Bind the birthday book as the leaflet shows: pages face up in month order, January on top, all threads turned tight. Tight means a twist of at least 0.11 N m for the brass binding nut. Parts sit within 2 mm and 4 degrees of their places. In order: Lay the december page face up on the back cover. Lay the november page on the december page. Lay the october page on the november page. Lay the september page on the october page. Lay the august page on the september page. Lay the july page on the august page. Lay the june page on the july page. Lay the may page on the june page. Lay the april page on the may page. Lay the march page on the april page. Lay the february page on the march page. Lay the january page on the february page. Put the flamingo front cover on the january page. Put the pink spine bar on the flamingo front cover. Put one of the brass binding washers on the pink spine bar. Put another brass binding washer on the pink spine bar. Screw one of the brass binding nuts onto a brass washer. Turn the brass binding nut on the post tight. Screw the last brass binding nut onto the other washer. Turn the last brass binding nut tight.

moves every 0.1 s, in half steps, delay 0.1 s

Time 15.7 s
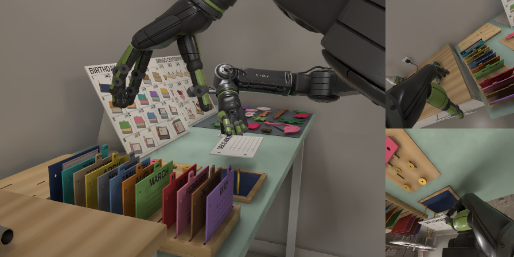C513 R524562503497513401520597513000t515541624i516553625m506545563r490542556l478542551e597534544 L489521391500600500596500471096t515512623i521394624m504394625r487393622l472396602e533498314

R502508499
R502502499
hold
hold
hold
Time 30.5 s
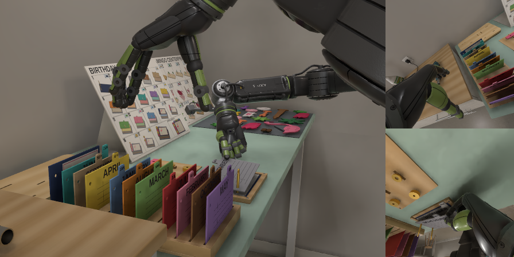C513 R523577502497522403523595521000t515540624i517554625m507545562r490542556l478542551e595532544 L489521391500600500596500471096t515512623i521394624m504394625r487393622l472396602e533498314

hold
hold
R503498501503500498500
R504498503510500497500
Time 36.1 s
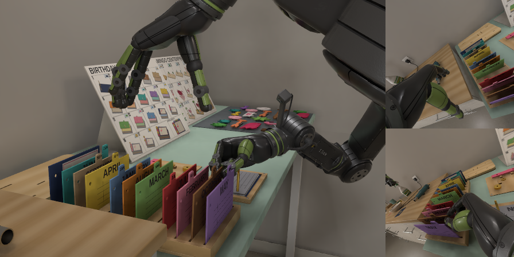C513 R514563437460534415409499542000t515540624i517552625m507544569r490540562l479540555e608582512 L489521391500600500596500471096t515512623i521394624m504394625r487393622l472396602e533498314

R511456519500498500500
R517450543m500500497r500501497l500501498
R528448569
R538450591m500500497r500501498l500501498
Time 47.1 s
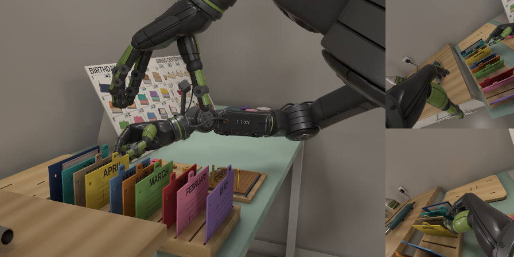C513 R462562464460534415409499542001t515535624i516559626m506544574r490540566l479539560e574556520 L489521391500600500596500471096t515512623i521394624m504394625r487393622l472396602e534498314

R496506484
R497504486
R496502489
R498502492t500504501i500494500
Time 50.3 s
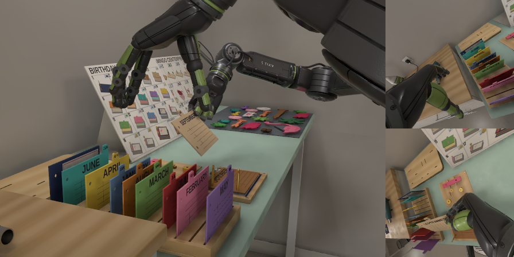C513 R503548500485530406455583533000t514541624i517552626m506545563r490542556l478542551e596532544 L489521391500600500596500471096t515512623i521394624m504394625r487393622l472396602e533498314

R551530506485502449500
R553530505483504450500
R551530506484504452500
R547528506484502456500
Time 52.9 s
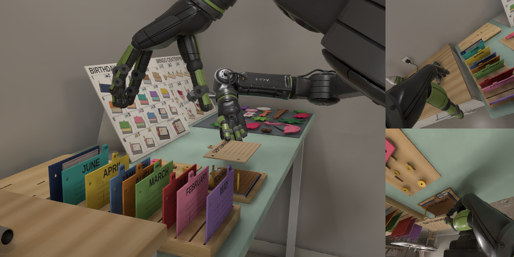C513 R523565502496514401520597513000t515541624i517552626m506545563r490543556l478542551e597536543 L489521391500600500596500471096t515512623i521394624m504394625r487393622l472396602e533498314

R502520499
R502520499
R502520499
R500520500
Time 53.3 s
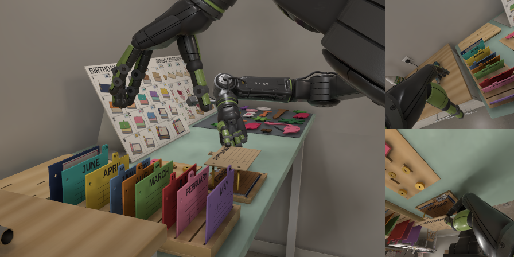C513 R523569502497515401520597514000t515541624i517552626m506545563r490543556l478542551e597538543 L489521391500600500596500471096t515512623i521394624m504394625r487393622l472396602e533498314

R502518499
R503516496t507524489
R503510496
hold
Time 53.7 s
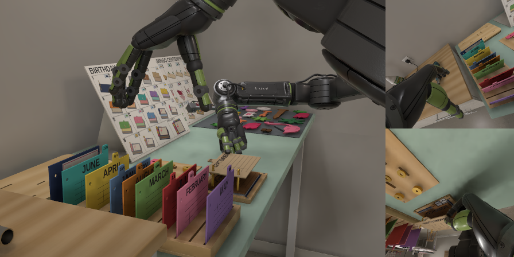C513 R523574502497515401520597514000t515541624i517552626m506545563r490543556l478542551e597539542 L489521391500600500596500471096t515512623i521394624m504394625r487393622l472396602e533498314

hold
hold
R501498497506500499500
R501500497514500497500
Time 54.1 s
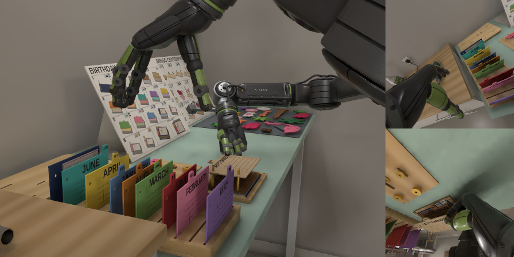C513 R523575502497515401520597514000t515541624i517552626m506545563r490543556l478542551e597539542 L489521391500600500596500471096t515512623i521394624m504394625r487393622l472396602e533498314

R501502497518500495500
R501502497517500493500
R501502497515500494500
R501502497511500496500t505518493i503480491
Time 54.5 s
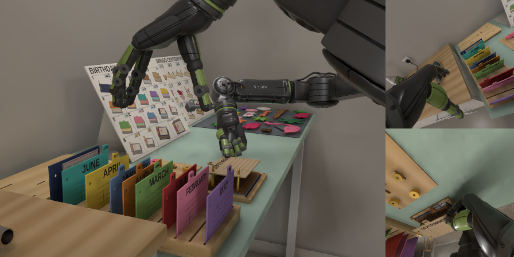C513 R523576502497527404524594525000t515541624i517552626m506545563r490543556l478542551e595538542 L489521391500600500596500471096t515512623i521394624m504394625r487393622l472396602e533498314

R501500497508500498500t502506498i501493498
Rt500499500i500501500
R501498497t500496500i499502499
Rt501495500i499507501
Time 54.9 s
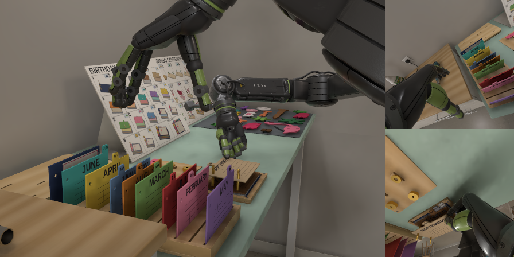C513 R523576502498531405525592530000t515540624i517554626m506545563r490543556l478542551e594537542 L489521391500600500596500471096t515512623i521394624m504394625r487393622l472396602e533498314

Ri499508501
Ri499509501
Rt500501500i499506500
Rt500501500i499504500
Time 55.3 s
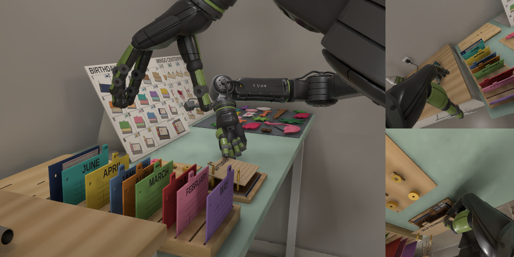C513 R523576502498531405525592530001t515535624i516557627m506545563r490543556l478542551e594537542 L489521391500600500596500471096t515512623i521394624m504394625r487393622l472396602e533498314

hold
Ri500504500
Ri500504500
Ri500504500
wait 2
Ri499505500
Ri499505500
Ri499505500
Ri500504500
Ri500504500
Ri500504500
hold
Ri499505500
Ri499505500
Ri499505500
Ri500505500
Ri500504500
Ri500504500
hold
Ri499505500
Ri499505500
Ri499505500
Ri500504500
Ri500504500
Ri500504500
hold
Ri499505500
Ri499505500
Ri499505500
Ri500505500
Ri500504500
Ri500504500
hold
Ri499505500
Ri499505500
Ri499505500
Ri500505500
Ri500504500
Ri500504500
hold
Ri499505500
R503498501503500498500i499505500
R502498503508500498500i499505500
R504498507516500496500i500504500
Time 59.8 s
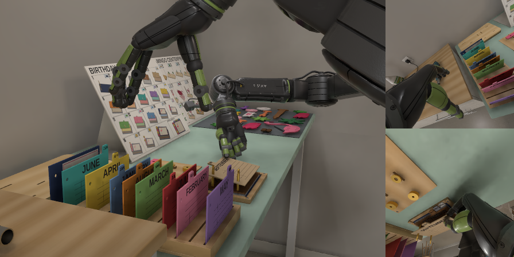C513 R523576502498532405526592530000t515536624i516556627m506545563r490543556l478542551e594537542 L489521391500600500596500471096t515512623i521394624m504394625r487393622l472396602e533498314

R504498511519500494500i500504500
R507490517515500494500
R510480522509500495500
R510456522505500497500i499505500
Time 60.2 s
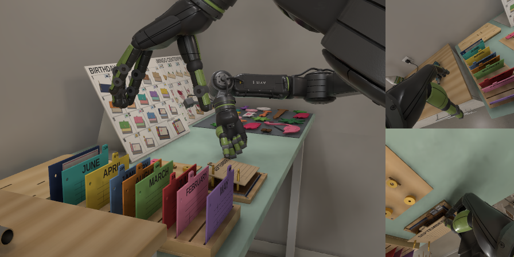C513 R524576505499542409530587540000t515536624i517556627m506545563r490543556l478542551e593535542 L489521391500600500596500471096t515512623i521394624m504394625r487393622l472396602e533498314

R505436513504500503500i500503499m500499505r500498503l500498504
R494428494503496517500t500499500m500498507r500499503l500499503
R484430475504492532500i500501498m500498508r500498507l501498506
R474446462507488542500m500500505r500500504l501500503
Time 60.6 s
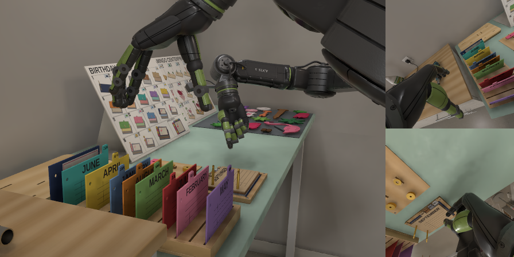C513 R524565507498545411526586544000t515536624i517557626m506543567r490542558l478540553e594530544 L489521391500600500596500471096t515512623i521394624m504394625r487393622l472396602e533498314

R468464456509488548500i499501500m500501503r500500502l500500503
R467474454508486551500m500500502r500500502l500500502e515498506
R467478454506486552500m500500502e515498506
R467482454506488552500r500500502e514504504
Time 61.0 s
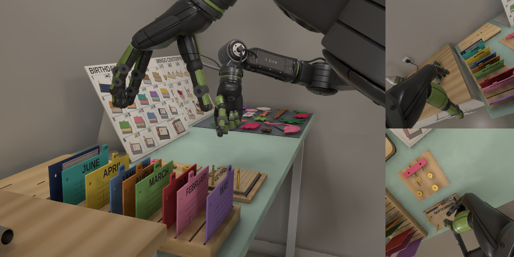C513 R517556498491549414491586550001t515535624i516559625m506543573r490541563l478540557e597528545 L489521391500600500596500471096t515512623i521394624m504394625r487393622l472396602e533498314

R467488454508488551500r500500502l501500501e513514502
R467494454509488552500
R467498454509488552500r500499501
R467500454507488553500r500499501
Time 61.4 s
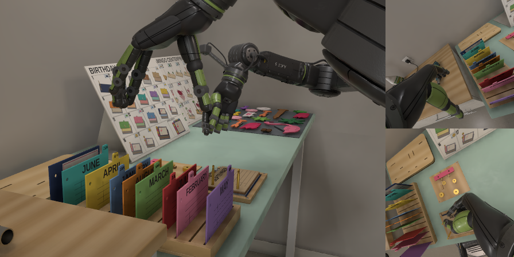C513 R510554490481549415459575552001t515535624i516559626m506543574r490541565l479540559e599531545 L489521391500600500596500471096t515512623i521394624m504394625r487393622l472396602e533498314

R467502454506488552500
R470502455508488551500
R469502453509488552500
R467502454506488552500
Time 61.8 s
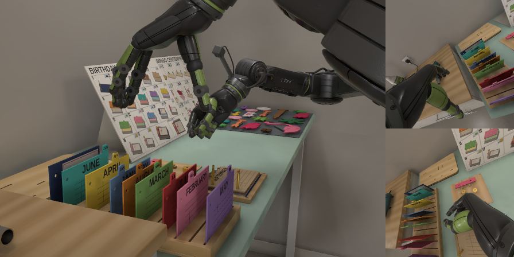C513 R501554479470545416427546551001t515535624i516559626m506543574r490540566l479540559e599537544 L489521391500600500596500471096t515512623i521394624m504394625r487393622l472396602e533498314

R466504452506488552500
R463512447507490549500
R463520438506492543500
R466530436504496528500
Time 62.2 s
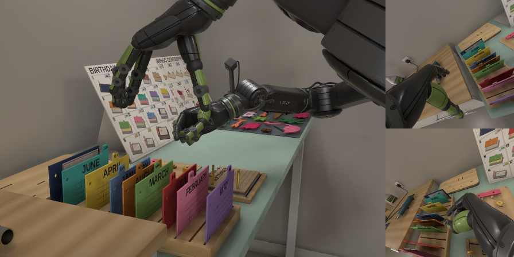C513 R493555468462537415411511544001t515535624i516559626m506543574r490540566l479540559e596547539 L489521391500600500596500471096t515512623i521394624m504394625r487393622l472396602e533498314

R472534442502498512500
R480528456
R489518472
R495508487
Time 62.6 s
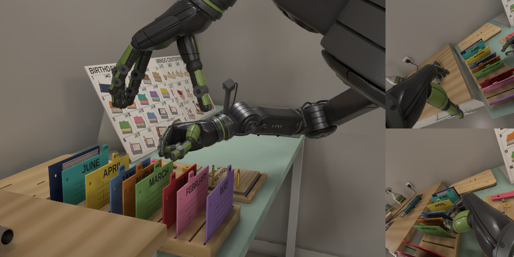C513 R486561456461534415409499541001t515535624i516559626m506543574r490540566l479540559e589558529 L489521391500600500596500471096t515512623i521394624m504394625r487393622l472396602e533498314

hold
hold
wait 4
R504500503
hold
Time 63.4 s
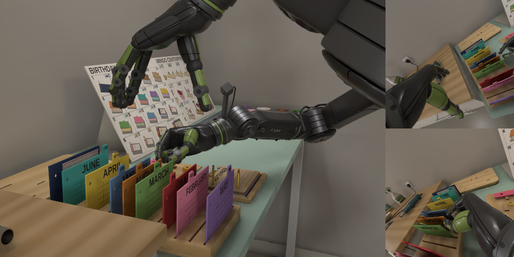C513 R486562454460534415409499542001t515535624i516559626m506543574r490540566l479540559e588560528 L489521391500600500596500471096t515512623i521394624m504394625r487393622l472396602e533498314

R503498501
hold
hold
R499500494
R496502489
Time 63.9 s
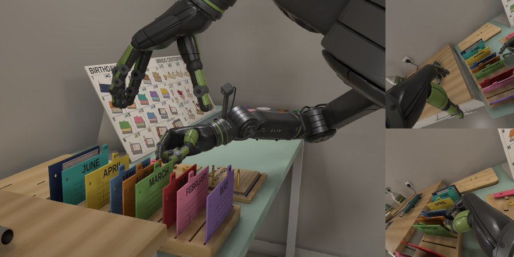C513 R486562454460534415409499542001t515535624i516559626m506543574r490540566l479540559e589560528 L489521391500600500596500471096t515512623i521394624m504394625r487393622l472396602e533498314

R494504485499500498500
R494504485
R497502486
R500502491t500504500i501495500
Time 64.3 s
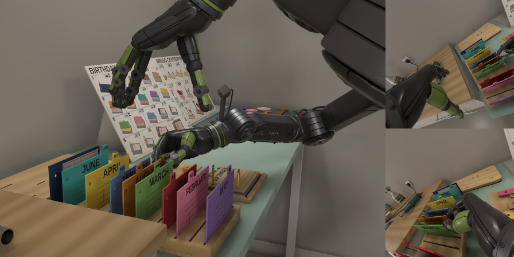C513 R484564451461534415409500542001t515535624i516559626m506543574r490540566l479540559e586561525 L489521391500600500596500471096t515512623i521394624m504394625r487393622l472396602e533498314

R500500496
Rt500504500i501495500
Rt500504500i501495499
Rt500503499
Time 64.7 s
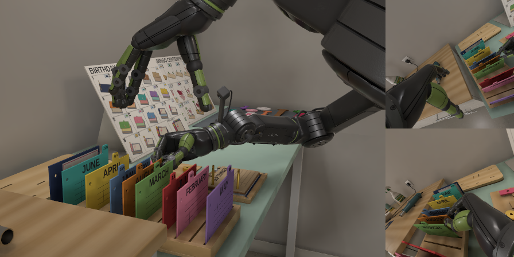C513 R484564450461534415409500542000t515539624i517555626m506543574r490540566l479540559e586562524 L489521391500600500596500471096t515512623i521394624m504394625r487393622l472396602e533498314

Rt501513495i502486494m500500498r500500498l500500499
Rt502521490i503478489m500500497r500500497l500500497
Rt503524489i505476488m500500497
R503496501m500500497r500500497
R503486501i504477489m500500497r500500497l501501498
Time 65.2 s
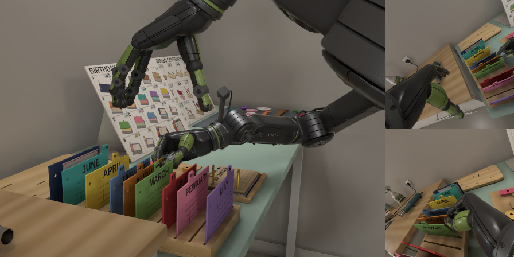C513 R484564450461534415409500542000t516540624i517552625m506543571r490540563l479540557e586562524 L489521391500600500596500471096t515512623i521394624m504394625r487393622l472396602e533498314

R502472503m500500497l501501498
R505460509m500500497r500500497l501501498
R511452519m500500497l500500498
R520448544m500500497r500501497l500500498
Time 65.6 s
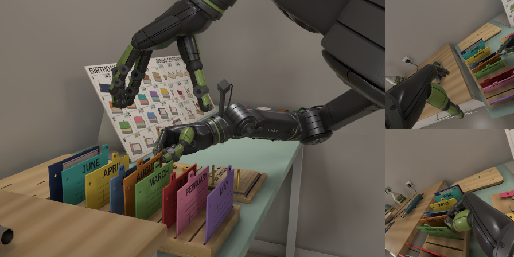C513 R484559450460534415409500542000t515540624i517552625m507543568r490540560l479541554e585560525 L489521391500600500596500471096t515512623i521394624m504394625r487393622l472396602e533498314

R528448569
R538448591m500501498r500501498l500501498e554430568
R543452604e570418571
R547462611499500498500e579414563
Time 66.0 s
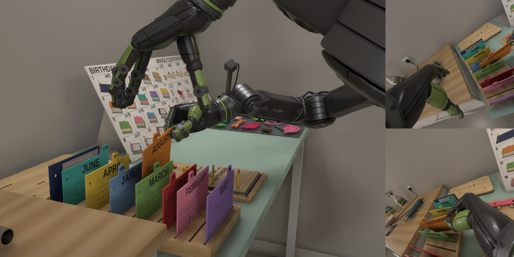C513 R489549464460534415409500542000t515540624i517552625m507544565r490541558l479541552e592549536 L489521391500600500596500471096t515512623i521394624m504394625r487393622l472396602e533498314

R547474607497500495500m500501499r500501499e581416551
R543486584492502477500e559432531
R535496554486502459500
R530502529483502450500r499502499
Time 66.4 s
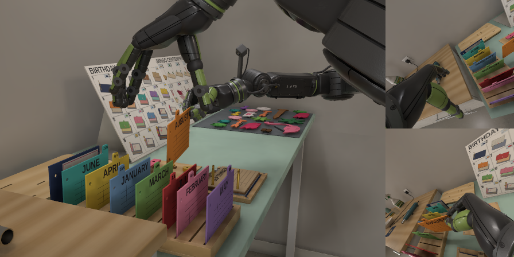C513 R499543486461535415410508544000t514540624i517552625m507545563r490542556l478542551e609532547 L489521391500600500596500471096t515512623i521394624m504394625r487393622l472396602e533498314

R529504518482504448500
R527504515483504450500
R528504517483502450500
R526508518483502450500
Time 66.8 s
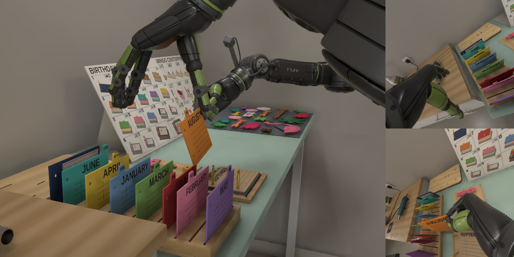C513 R505544491472535411422546542000t514540624i517552625m507545563r490543556l478542551e610527548 L489521391500600500596500471096t515512623i521394624m504394625r487393622l472396602e533498314

R526510518485504449500
R525514516484504447500
R526520518482504448500
R528524517483502450500
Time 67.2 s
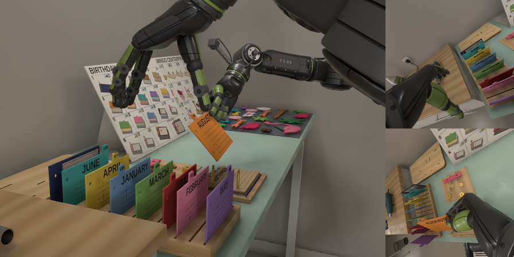C513 R511546495481533407443573537000t514540624i517552625m507545563r490543556l478542551e607526548 L489521391500600500596500471096t515512623i521394624m504394625r487393622l472396602e533498314

R528528517483502450500
R528530517483504450500
R525528516483504450500t505523489
R525528516485502453500e475500493
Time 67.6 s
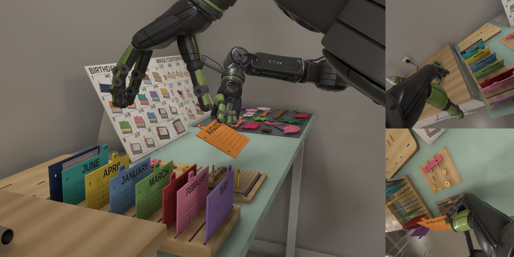C513 R517553499491524403481595525000t514540624i517552625m507545563r490543556l478542551e603526547 L489521391500600500596500471096t515512623i521394624m504394625r487393622l472396602e533498314

R524526514487502457500
R520524512489502465500
R515526506491500475500
R509526504495500487500
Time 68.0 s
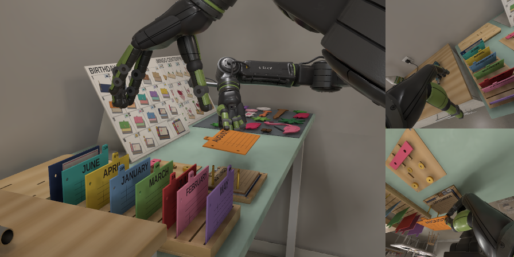C513 R522558502495515401513598514000t515541623i517552625m507545563r490543556l478542551e598527546 L489521391500600500596500471096t515512623i521394624m504394625r487393622l472396602e533498314

R504524500499500494500
R502516499
R502508499
hold
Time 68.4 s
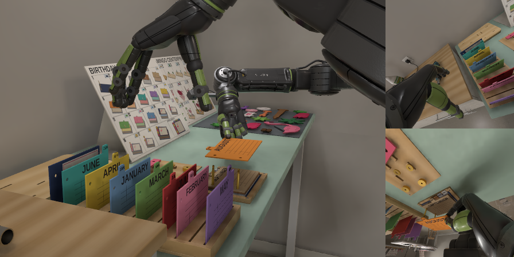C513 R523564503496513401520597512000t515541623i517552625m507545563r490543556l478542551e597529545 L489521391500600500596500471096t515512623i521394624m504394625r487393622l472396602e533498314

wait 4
R501496497
hold
hold
hold
R501504497500500504500t506523490
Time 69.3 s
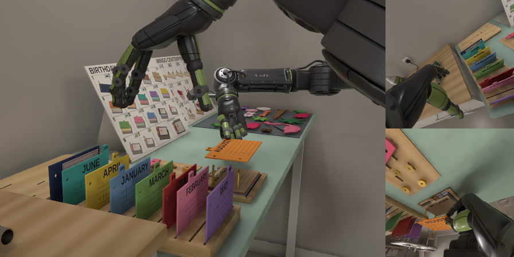C513 R523564503496513401520597512000t515541623i517552625m507545563r490543556l478542551e597530545 L489521391500600500596500471096t515512623i521394624m504394625r487393622l472396602e533498314

R500508496501502506500
R500512496500502504500
R501516497
R501520497
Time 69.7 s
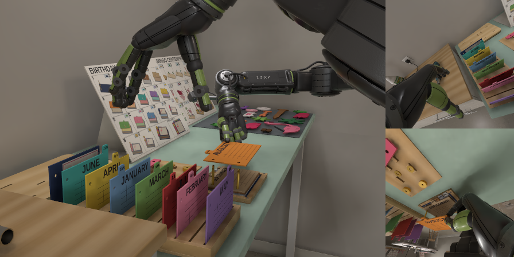C513 R523566502495514401517598512000t515540624i517552625m507545563r490543556l478542551e598530545 L489521391500600500596500471096t515512623i521394624m504394625r487393622l472396602e533498314

R500518500
R500520500
R502520499
R503518498
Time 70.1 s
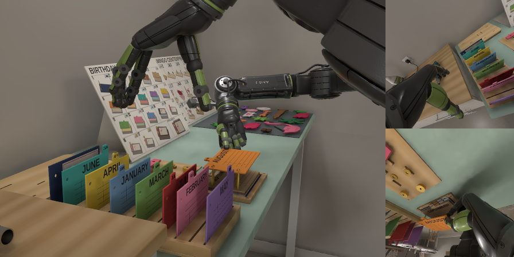C513 R522571502495514401517598512000t515540624i517552625m507545563r490543556l478542551e597532544 L489521391500600500596500471096t515512623i521394624m504394625r487393622l472396602e533498314

R503516498
R501510497
hold
hold
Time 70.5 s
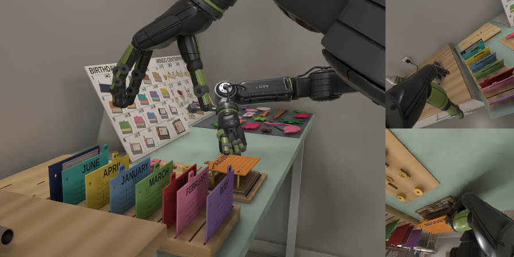C513 R522574502495513401517598512000t515541624i517552625m507545563r490543556l478542551e597533544 L489521391500600500596500471096t515512623i521394624m504394625r487393622l472396602e533498314

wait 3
R503498496
hold
hold
R502486499511500499500
R501476502517500497500
R501482502512500498500
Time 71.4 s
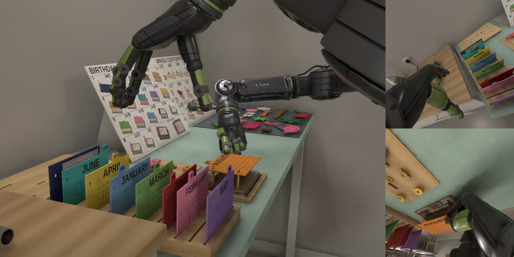C513 R523574502495516401518597515000t515541624i517552625m507545563r490543556l478542551e597533544 L489521391500600500596500471096t515512623i521394624m504394625r487393622l472396602e533498314

R500494500506500499500
R499498498
R501498497
R505500497
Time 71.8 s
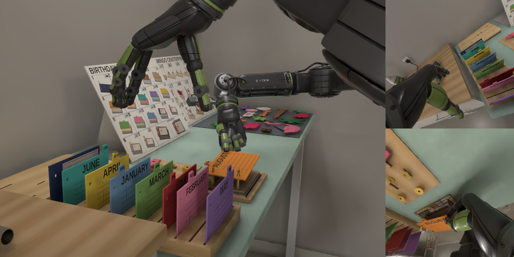C513 R522572502495522403519596521000t515541624i517552625m507545563r490543556l478542551e597531545 L489521391500600500596500471096t515512623i521394624m504394625r487393622l472396602e533498314

hold
R504498500
R503498501
R503502501
R500506500
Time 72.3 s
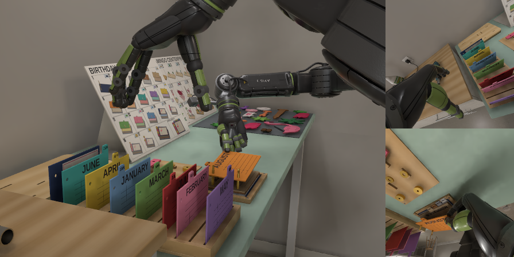C513 R523572502495522403519596521000t515541624i517552625m507545563r490543556l478542551e597531545 L489521391500600500596500471096t515512623i521394624m504394625r487393622l472396602e533498314

hold
R500502500
hold
hold
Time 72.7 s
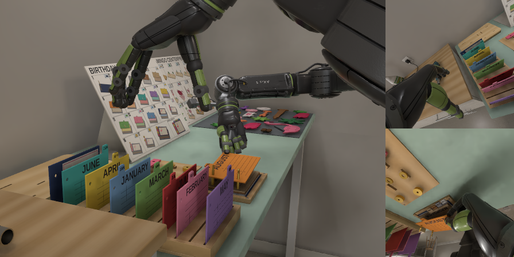C513 R523573502495522403519596521000t515541624i517552625m507545563r490543556l478542551e597531545 L489521391500600500596500471096t515512623i521394624m504394625r487393622l472396602e533498314

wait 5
R502502499503500498500
R502506499507500496500
R501508497507500496500
R501508497507500496500t505518493i503483492
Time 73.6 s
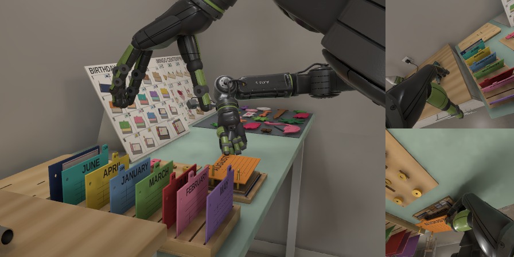C513 R523575502495525403520595523000t515541624i517552625m507545563r490543556l478542551e597531544 L489521391500600500596500471096t515512623i521394624m504394625r487393622l472396602e533498314

Rt502506498i501494498
Rt500499500i499501500
Rt499497500i498503500
Rt500497500i499503500
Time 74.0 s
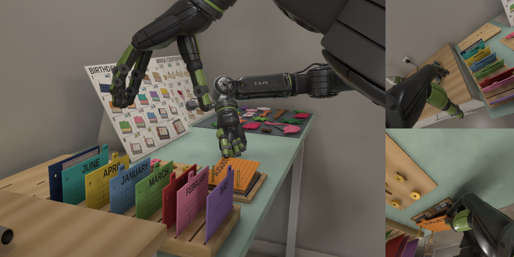C513 R523576502496528404522594526000t515539624i517553626m507545563r490543556l478542551e596531544 L489521391500600500596500471096t515512623i521394624m504394625r487393622l472396602e533498314

hold
hold
hold
hold
R501498502504500500500
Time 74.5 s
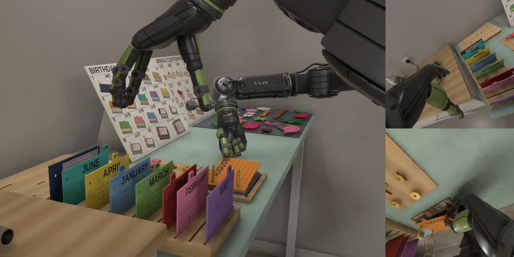C513 R523576502496528404522594526000t515537624i516556626m507545563r490543556l478542551e596531544 L489521391500600500596500471096t515512623i521394624m504394625r487393622l472396602e533498314

R502498503510500497500
R503498505515500494500
R506498510518500492500
R508492518515500494500
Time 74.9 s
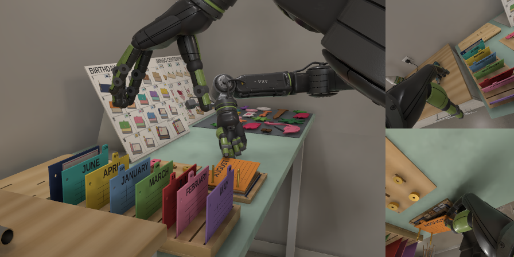C513 R523576503496534406524592532000t515537624i516556626m507545563r490543556l478542551e595530544 L489521391500600500596500471096t515512623i521394624m504394625r487393622l472396602e533498314

R508482523510500497500
R508460523506500499500i500501500m500500501r500499501l500500501
R507438512504498503500t500499500m500498504r500498504
R501426493503496514500i500502500m500497505r500499503l501498505
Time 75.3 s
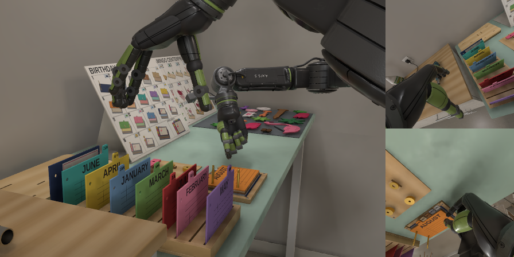C513 R524574507497541409527588539000t515537624i516556626m507545563r490543556l478542551e595527545 L489521391500600500596500471096t515512623i521394624m504394625r487393622l472396602e533498314

R494428473505492529500m500500505r500499506l500499503
R490446458506490540500m500500504l501498505e526480510
R488464450509490548500r500500502l501499504
R487474445510488550500m500500502r500500502l501499504
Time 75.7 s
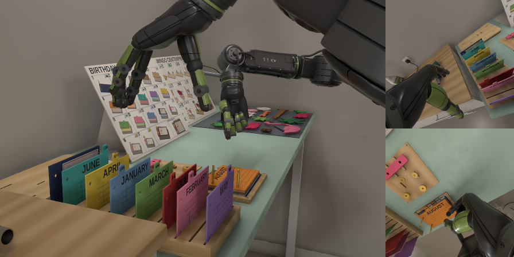C513 R523559503494545411508589544000t515536624i516558626m507544569r490541562l478540556e599522547 L489521391500600500596500471096t515512623i521394624m504394625r487393622l472396602e533498314

R487476445508488551500t500499501m500500502r500500502l500500502
R487482445508488551500m500500502
R487488445510488550500m500500502r500500502
R486494446509490552500m500500502
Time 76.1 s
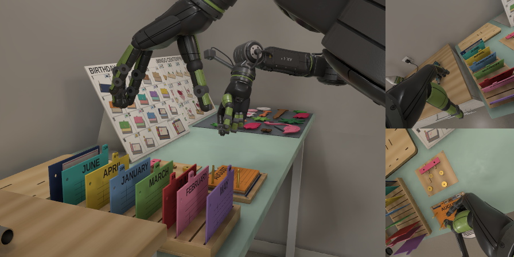C513 R519554491484547413471582550001t515535625i516558626m507543572r490541564l478539559e605522548 L489521391500600500596500471096t515512623i521394624m504394625r487393622l472396602e533498314

R486498446509490552500r500499501
R487500445509488552500
R487500445508488551500
R487500448510490550500
